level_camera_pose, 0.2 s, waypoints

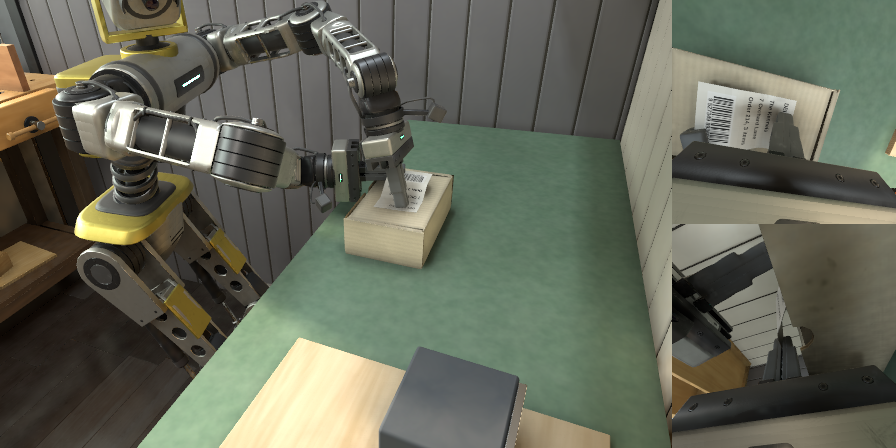R 100 400 838, 99 -2 -13, 3 100 8, 0. L 94 408 742, 21 96 -18, -39 -9 -92, 0. Base. Camera 492, -2 52 85, 100 4 0
R525600460599498487503600508000 L523602435521596482461491408000 B500500500

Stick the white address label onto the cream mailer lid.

R525599460599498488503600508013 L523603435520596482461491409000
